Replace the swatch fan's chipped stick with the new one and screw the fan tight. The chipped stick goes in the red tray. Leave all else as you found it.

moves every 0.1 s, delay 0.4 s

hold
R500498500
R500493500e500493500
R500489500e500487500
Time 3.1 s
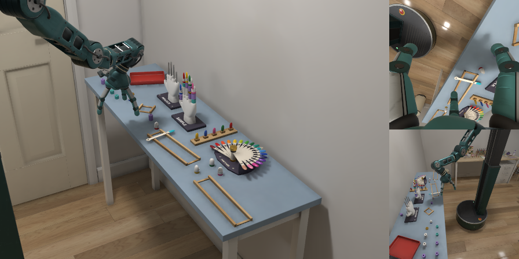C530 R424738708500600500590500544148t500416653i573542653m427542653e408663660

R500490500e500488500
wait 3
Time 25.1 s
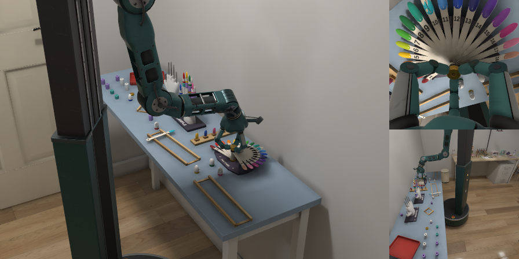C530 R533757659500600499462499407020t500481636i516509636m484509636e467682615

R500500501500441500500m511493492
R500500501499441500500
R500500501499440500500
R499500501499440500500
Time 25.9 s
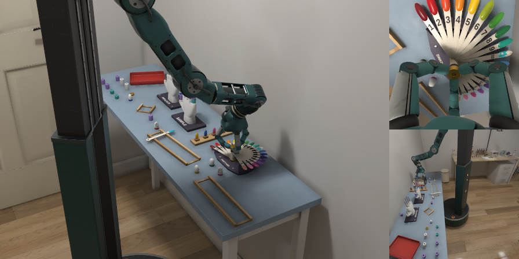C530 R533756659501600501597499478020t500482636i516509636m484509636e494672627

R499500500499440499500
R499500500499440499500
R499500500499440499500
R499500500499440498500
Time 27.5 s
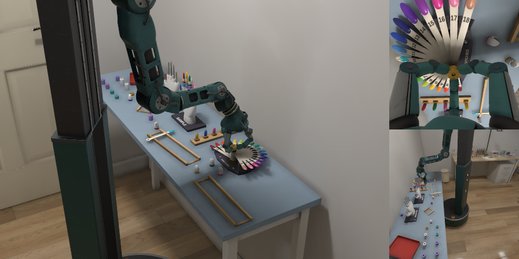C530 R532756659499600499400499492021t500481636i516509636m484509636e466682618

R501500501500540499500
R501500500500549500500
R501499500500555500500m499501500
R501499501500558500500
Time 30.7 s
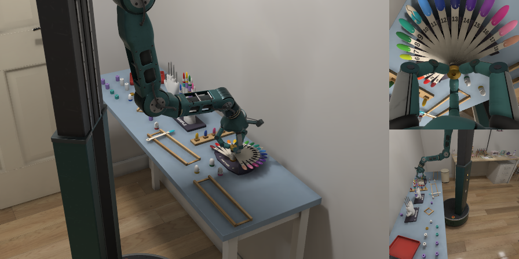C530 R533756659500600500434500425022t500481637i517510637m483510637e465682615

Rt500506496i491495494m510494493
R500499501500497500500t500505497i493496495m508495495
R500499500500482500500t500506496i491495494m509495494
R500499500500466500500t500507496i490494493m510494493
R500500500500455500500t500505497i493495495m508495495
R500500500500448500500t500506496i491495494m509494494
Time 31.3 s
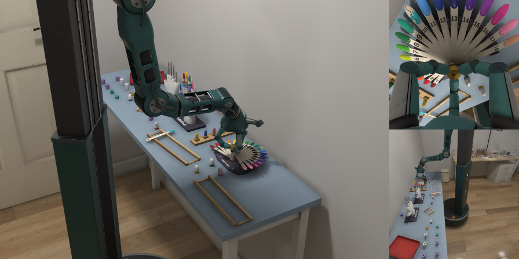C530 R533756659500600500433500426020t500482636i516509636m484509636e465683615

R500500500500443500500t500507496i490494493m510494493
R500500501500441500500t500508495i489493492m511493492
R500500501500441500500m511493492
R500500501500440501500m511493492
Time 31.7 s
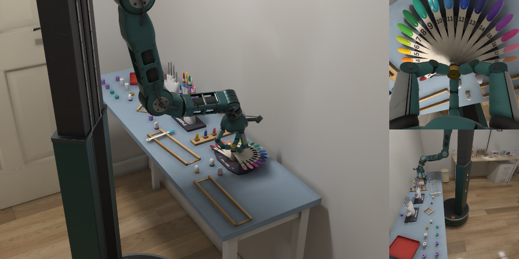C530 R533756659500600499471499404020t500482636i516509636m484509636e469682616

R500499501500441501500
R500499501500441500500
R499500501499441500500
R499499501499441500500
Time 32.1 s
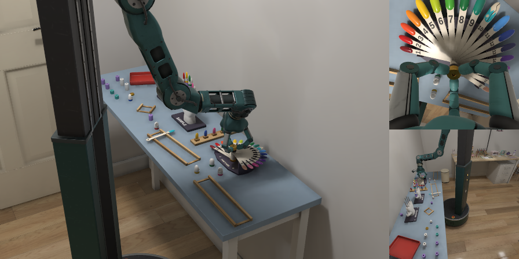C530 R533756659501600500554499416020t500482635i516509636m484509636e483678621

R499499500499440500500
R499499500499440500500
R499500500499440499500
R499500500499440499500
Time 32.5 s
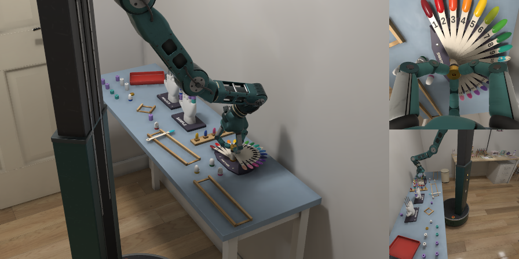C530 R533756659500600501599500488020t500482635i516509636m484509636e497670630

R499500500500440499500
R499500500500440499500
R499500500499440499500
R500500500499440499500
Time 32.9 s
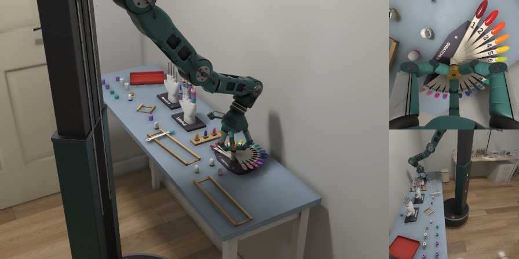C530 R533756659500600501572500569020t500482635i516509636m484509636e497667638

R500500500500440499500m511492491
R500500500500440498500
R500500500500440498500
R500500500500440499500
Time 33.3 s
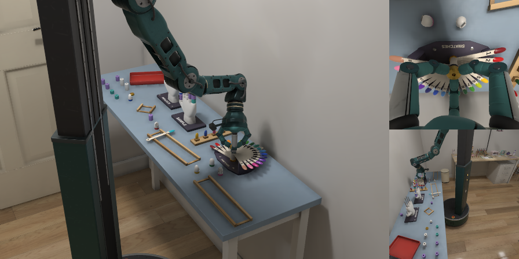C530 R533756659499600501492499600020t500482635i516509636m484509636e486674636

R500499500501442499500t500505498i493496496m507495495
R500499500501449498500t500501499i499499499m501499499
R500499500501455498500t500499500i501500500m499500500
R500499500501466499500t500498500i501501500m499501500
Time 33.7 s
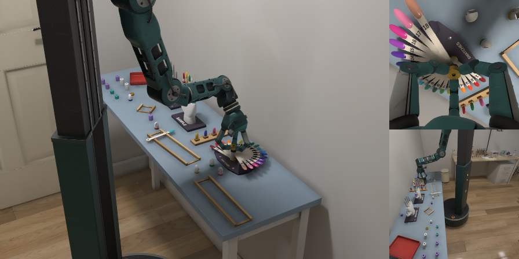C530 R533756659499600500418499557020t500482635i516509636m484509636e473680625

R501500500501483499500t500498500i502501500m498501500
R501500500500505499500m498501500
R500500500500527499500t500499500
R500500501500540500500i501501500
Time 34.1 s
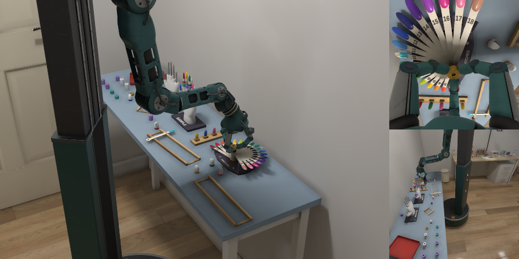C530 R532756659499600499401499484022t500480636i516509636m484509636e465682617

R500500501500548500500m499501500
R501500500500555500500
R501500500500559500500
R501499501499559500500
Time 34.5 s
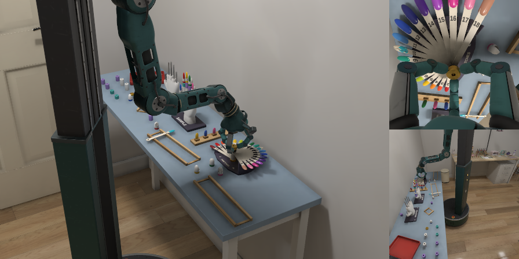C530 R532756659500600500401500488026t500478636i518510636m482510636e465682617

R500499501499559500500
R500500501500559500500t500499500i501500500
R501500500500559501500
R501499500500559501500
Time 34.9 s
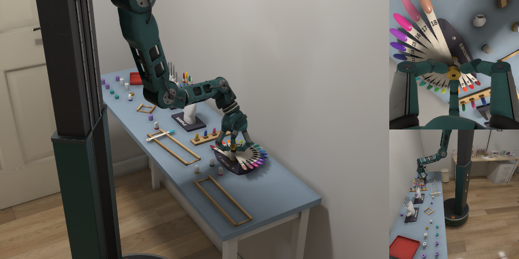C530 R533756659500600501421499562027t500478636i519511636m481511636e473680625

R500499500500559501500
R500500499500560500500
R501500499500559500500
R501500500500559500500
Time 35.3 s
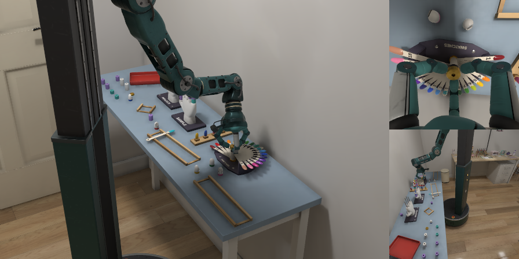C530 R533756659501600500498500600028t500477636i519511636m481511636e486673636

R500500499501559500500
R500499499501559500500
R500500499501559500500
R500500500501559500500
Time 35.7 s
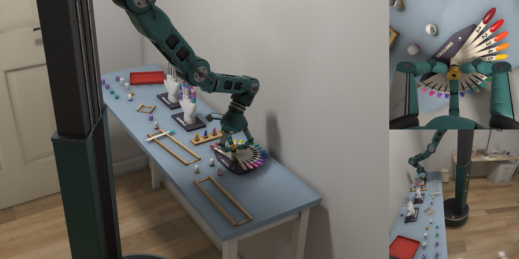C530 R533756659501600500576500565029t500477636i520511636m481511636e497667638

R499500500501559500500
R499500500500559500500
R499500499500559500500
R499500499501558500500
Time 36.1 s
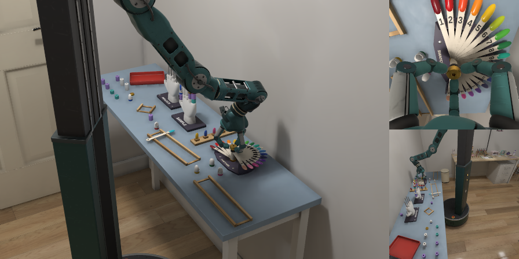C530 R533756659501600500598499482029t500477636i520511636m481511636e496671629

R499501499501558500500
R500501500500558500500t500502500i499499500m501499500
R500500500500553499500t500505500i496498500m504498500
R500500500500547499500
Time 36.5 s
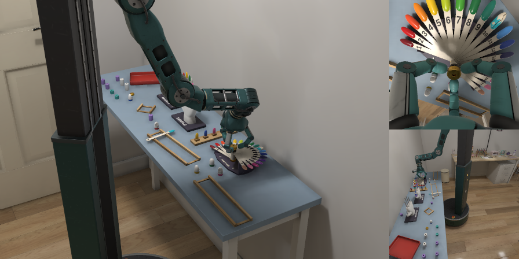C530 R533756659500600499548499412029t500477636i520511636m481511636e483678620

R499500500499540499500t500504500i496498500m504498500
R500500501500524499500t500498500i498499500m500500501
R500500501500509500500t500502498i496498497m504497497
Rt500506495i491495493m509495493
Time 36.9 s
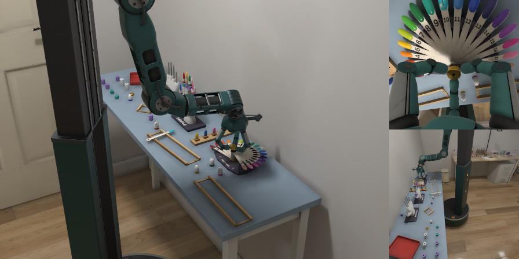C530 R533756659499600500474500403028t500478636i519511636m481511636e469682616

R500500501500500500500t500508495i489494492m511494492
Rt500506497i492495495m508495495
hold
R500499500500497500500t500507496i490494493m510494493
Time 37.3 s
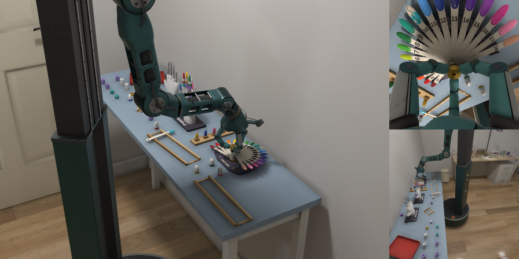C530 R533756659500600500433500426023t500480636i517510637m483510637e465682615

R500500500500482500500t500508495i488493492m512493492
R500500500500465500500t500506496i490494493m510495493
R500499500500455500500t500505497i492495495m508496495
R500499500500448500500t500506497i491495494m509495494
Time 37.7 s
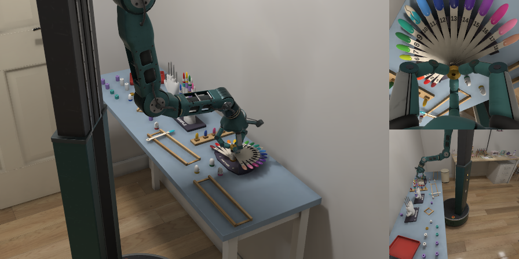C530 R533756659500600500433500426020t500481635i516509636m484509636e465683615

R500499501500443500500t500507496i489494493m510494493
R500499501500441500500t500508495i488493492m511494492
R500499501500441501500
R500499501500440501500
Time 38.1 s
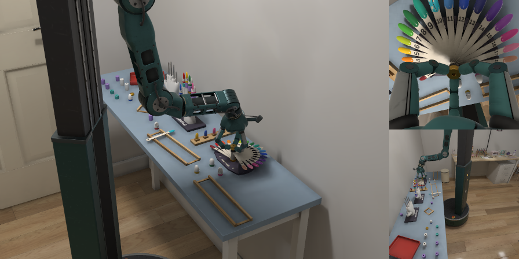C530 R533756659500600500470500404020t500481635i516509636m485509636e469682616

R500499501500440500500
R500499501500441500500
R499499501499441500500
R499499501499440500500
